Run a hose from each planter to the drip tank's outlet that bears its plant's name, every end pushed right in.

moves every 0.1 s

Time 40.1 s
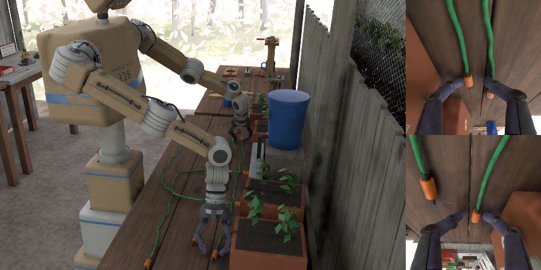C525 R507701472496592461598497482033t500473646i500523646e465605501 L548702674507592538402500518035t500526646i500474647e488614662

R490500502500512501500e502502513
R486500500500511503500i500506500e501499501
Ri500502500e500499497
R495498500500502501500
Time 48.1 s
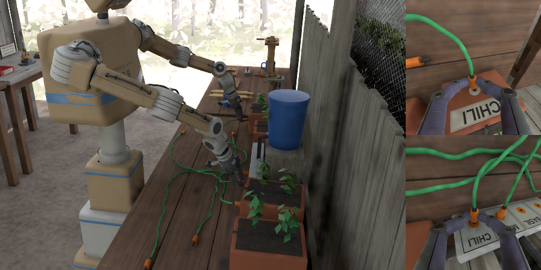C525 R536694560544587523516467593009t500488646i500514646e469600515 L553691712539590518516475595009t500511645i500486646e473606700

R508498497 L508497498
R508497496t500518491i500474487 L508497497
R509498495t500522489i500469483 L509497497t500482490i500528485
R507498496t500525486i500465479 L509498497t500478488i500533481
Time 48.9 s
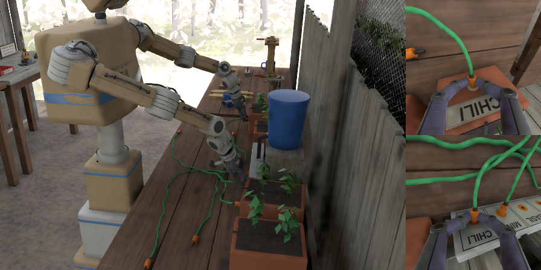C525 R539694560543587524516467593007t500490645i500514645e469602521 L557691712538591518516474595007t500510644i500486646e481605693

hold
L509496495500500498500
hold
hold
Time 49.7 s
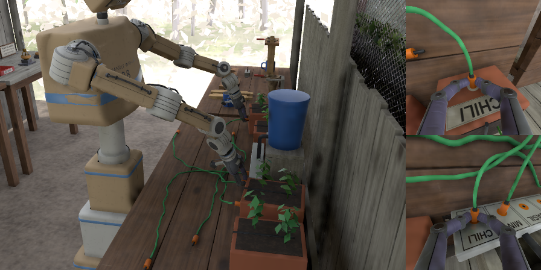C525 R540694559545586523516467593007t500490645i500514645e469601519 L557691712539590518516474595007t500510644i500486645e479606695

R495499499
hold
hold
R495498499t500518491i500473487 L496497498t500483491i500527486
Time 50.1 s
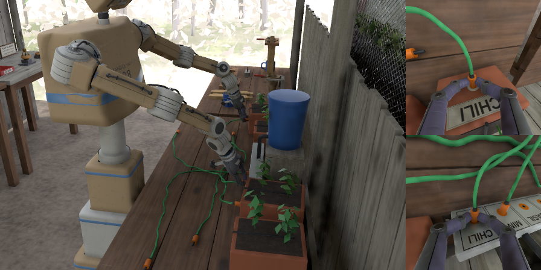C525 R539694559545586523516467593007t500490645i500514645e469601517 L557691712539590518515474595007t500510644i500486645e477606697

R495497499t500500499i500499500 L496496498t500500499i500501500
Rt500498500i500502500 Lt500502500i500498500
R495497499t500496500i500503500 L496495499t500503500i500496500
R492491497t500490500i500508499 L494491498t500508501i500493500
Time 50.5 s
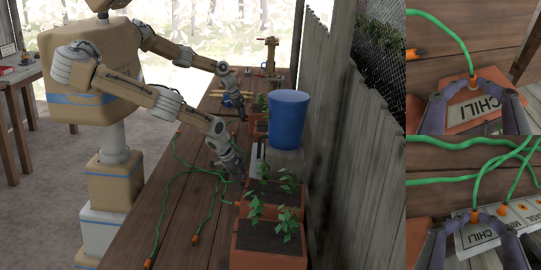C525 R538693559545586523516467593015t500486645i500517646e469600516 L556690712539590518516474595014t500514644i500483646e476606698

R489483493500501500500t500490500i500508500 L491487496500499500500t500510501i500493500
R481477484499505501500t500493501i500505501e506479471 L485480494499495500500
R474475476498509501500 L479475492498491501500
R470478470497514501500 L473478491497487501500t500501501
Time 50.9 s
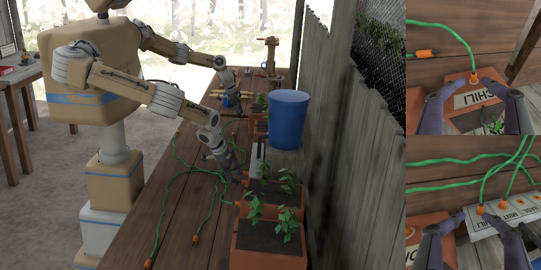C525 R530684552546587517525469592030t500477646i500523647e471593504 L550682709537591520507476597029t500523645i500477646e471604704

R468484466497517502500 L468483491497485501500i500500501
R468489464497518503500 L466489492497484501500
R469492463497518503500e496494481 L465492492497483500500
R469494462496518503500 L464495492497483500500
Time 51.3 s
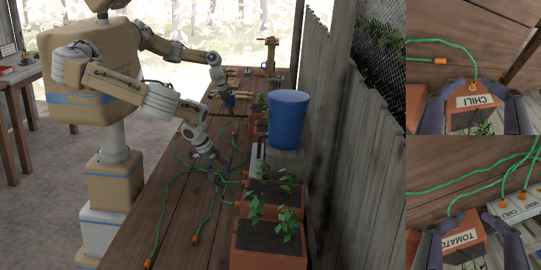C525 R517680537546589502549473583030t500477646i500523647e469589492 L536678706532592524484480597029t500523646i500477647e465603709

R469496461496519503500 L464497492497483501500
R470498462497519503500 L465498492497483501500
R469499461497519503500 L464499492496483500500e493494507
R469500461497518504500 L465500492496484499500e495488508
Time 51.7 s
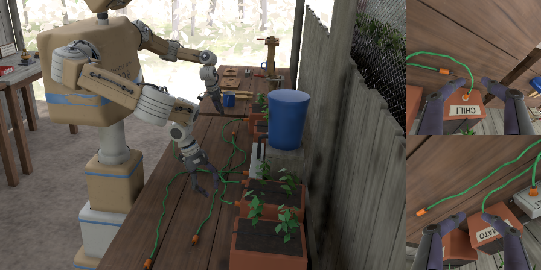C525 R504680521541590487570479568030t500477646i500523647e465590485 L521678704526593527462484591029t500523646i500477647e460603713

R469500461497519504500e495497489 L464501493497483500500e497488508
R470502462498519504500e498492491 L464503492497483500500e498488506
R470503462498518504500e499488492 L465503492497484499500e497489506
R470504461498518505500e497489490 L465504493497484499500e498490505
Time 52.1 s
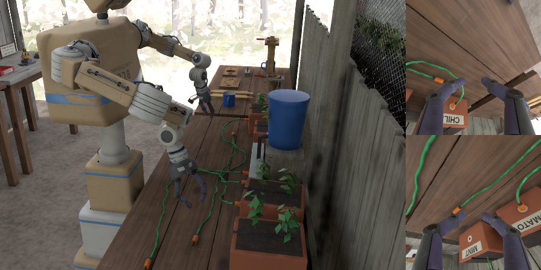C525 R491681505531592475586484548030t500477646i500523647e463587480 L507680701521594529441489580029t500523646i500477647e458597716

R470504461498519505500e493495486 L465505493497483499500e499491504
R470504461499519504500e488499482 L465505492497483499500e500492503
R470505463499518504500 L466505492497484499500e500494501
R470507462499518504500 L465506492497483499500
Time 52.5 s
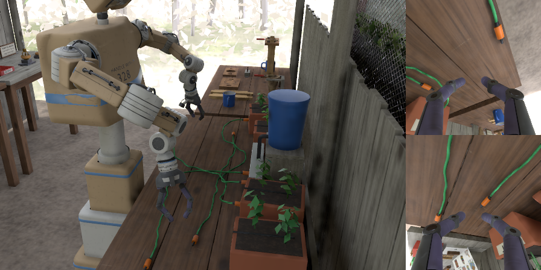C525 R478683489517593467597490523030t500477646i500523647e458586472 L492683698516594529423493564029t500523646i500477647e457593718

R471507463500517504500 L467507493498484498500
R470507462500518504500 L466508493498484498500
R471507462500518504500 L466507492498484498500
R474507466501518504500 L469506493498484498500
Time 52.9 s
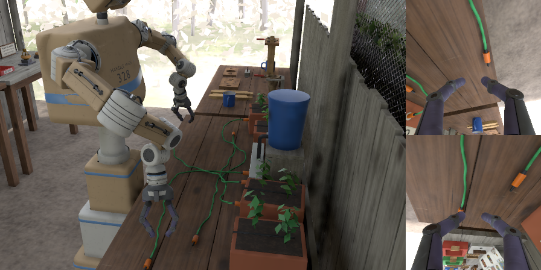C525 R465687473503594465600496497030t500477646i500523647e449586462 L478686695512595530410497544029t500523646i500477647e454594719

R476506469501518504500 L473506494498484498500
R483504478501513503500 L480504496499488498500
R489502485501509502500 L486503497499492499500
R494500493 L493501499
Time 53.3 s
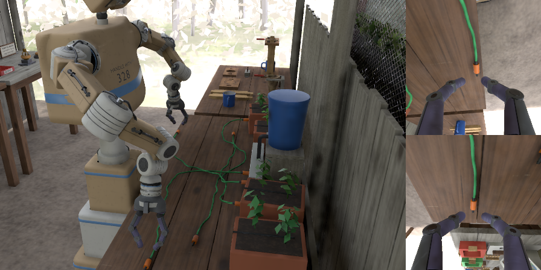C525 R459689465493594467598500479030t500477646i500523647e441586457 L470689694509595530404500529029t500523646i500477647e453596719

L497500500500498500500
hold
hold
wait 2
R500499501 L500499501
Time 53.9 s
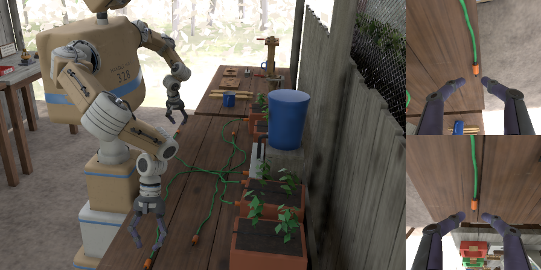C525 R458689465493594467598500479030t500477646i500523647e441586456 L470689694509595530404500528029t500523646i500477647e453597718

R500500501
L500499501
hold
hold
hold
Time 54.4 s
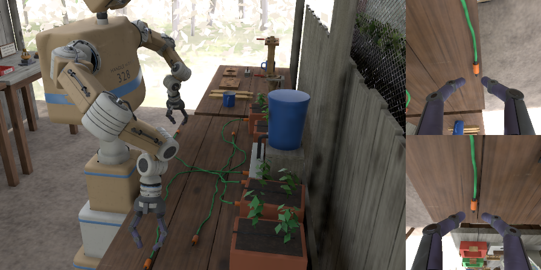C525 R459689465493594467598500479030t500477646i500523647e441587457 L470689694509595530404500528029t500523646i500477647e453596719

R499501499 L498504501
R499504497 L498509502500499500500
R499508496 L498514502t500501500
R498510495 L499518502500498500500
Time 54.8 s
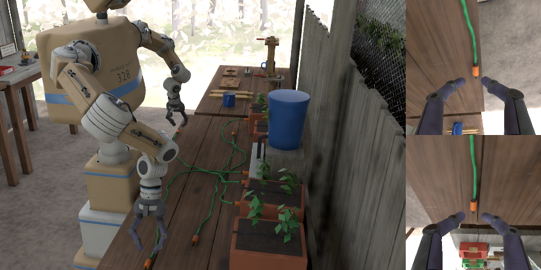C525 R459691464493594467598500479030t500477646i500523647e441588457 L470693695508595530404500527029t500523646i500477647e452597718

R498512496500501500500 L499517501
R499512497 L499513501500499500500
R499512499 L499509500
R499512500 L500506499
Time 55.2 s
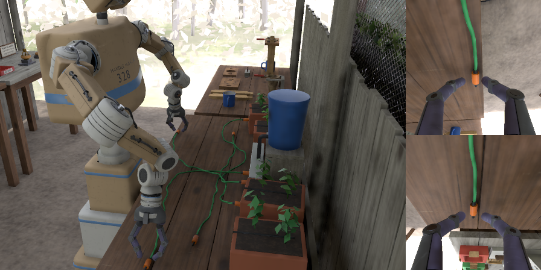C525 R458697463492594467598500478030t500477646i500523647e441591458 L470699695507595530403499525030t500524646i500477647e451600717

R499511500 L502504499
R500508500 L505503499
R499505500 L505502499
R499503500 L502502499
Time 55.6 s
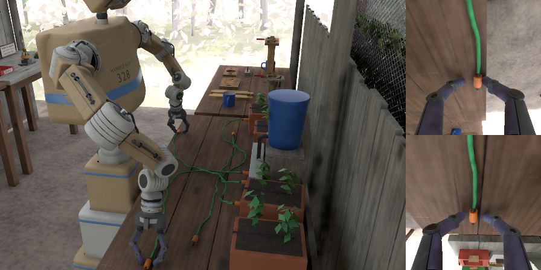C525 R458701463492594467598501478030t500477646i500523647e441594459 L472701695507595530403499525030t500524646i500477647e452602717

R499501500 L500501500
Lt500499500
hold
hold
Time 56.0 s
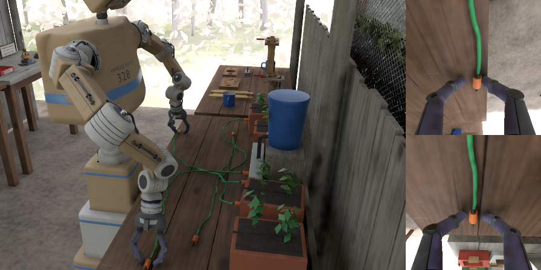C525 R458701463492594467598500478030t500477646i500523647e441594459 L472702695508595530403500525029t500523646i500477647e452602716

hold
Rt500501500i500498500 L499500500t500498500i500502500
R499500500t500505500i500495500 Lt500494500i500506500
R499501500 L499501499
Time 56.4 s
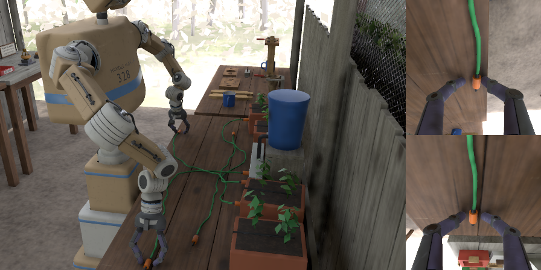C525 R458701463492594467598500478029t500477646i500522647e441594459 L472702695508595530403500525028t500522646i500478647e452602716

Rt500505500i500495500 Lt500494500i500506500
Rt500505500i500495500 Lt500494500i500506500
Rt500505500i500495500 Lt500494500i500506500
Rt500505500i500495500 L500501499499499499500t500493500i500506500
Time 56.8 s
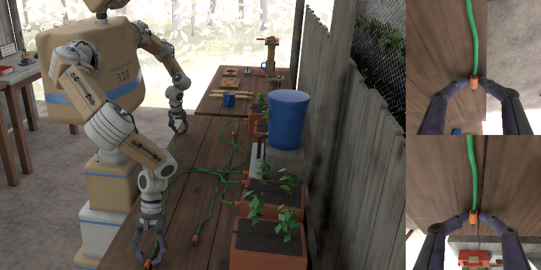C525 R458701463493594467598500478017t500484646i500518647e441594459 L472701695507595531403499525015t500517647i500485647e452602716

Rt500505500i500495500 Lt500493499i500506500
Rt500505500i500495500 Lt500491496i500510496
Rt500506497i500491496 L502502499500500499500t500479489i500528484
Rt500519490i500472486 L501502499t500469481i500541470
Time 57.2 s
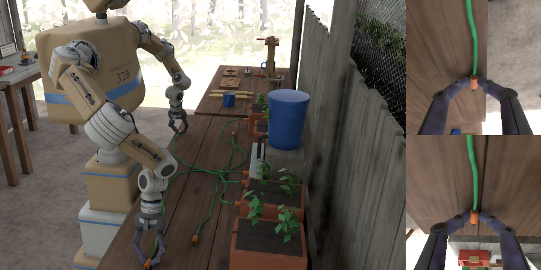C525 R458701463492594467598500478012t500487647i500515647e441594459 L472702695507595530403500525009t500514646i500488647e452602716

R499502500t500529482i500459472 L500502499t500466479i500544466
Rt500532479i500456468
Rt500531480 Lt500468480i500544467
hold
